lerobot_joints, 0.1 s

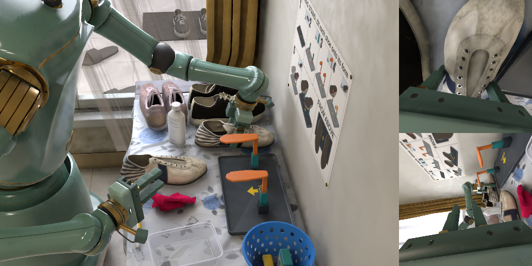R joints -13 26 2 128 129 -46 3, 424 -153 215, 59 80 4, 8 -1 -100, 28. L joints 61 17 -30 61 83 -130 71, 597 248 28, -26 -4 -97, 13 -99 0, 84. Torso joints 88. Base. Camera 587 -969 1028, -6 77 -63, 100 8 0
{"right_j1.pos": -13.3, "right_j2.pos": 26.2, "right_j3.pos": 2.2, "right_j4.pos": 128.1, "right_j5.pos": 129.2, "right_j6.pos": -45.9, "right_j7.pos": 3.5, "right_grip.pos": 26, "left_j1.pos": 61.4, "left_j2.pos": 17.0, "left_j3.pos": -29.7, "left_j4.pos": 60.8, "left_j5.pos": 83.4, "left_j6.pos": -129.9, "left_j7.pos": 71.0, "left_grip.pos": 77, "t1.pos": 87.8, "forward.pos": 0.0, "left.pos": 0.0, "turn_left.pos": 0.0}

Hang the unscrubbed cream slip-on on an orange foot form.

{"right_j1.pos": -13.3, "right_j2.pos": 26.2, "right_j3.pos": 2.2, "right_j4.pos": 128.1, "right_j5.pos": 129.2, "right_j6.pos": -45.9, "right_j7.pos": 3.5, "right_grip.pos": 26, "left_j1.pos": 60.8, "left_j2.pos": 17.9, "left_j3.pos": -30.4, "left_j4.pos": 70.7, "left_j5.pos": 94.9, "left_j6.pos": -142.4, "left_j7.pos": 86.0, "left_grip.pos": 68, "t1.pos": 88.0, "forward.pos": 0.1, "left.pos": -0.1, "turn_left.pos": 0.0}
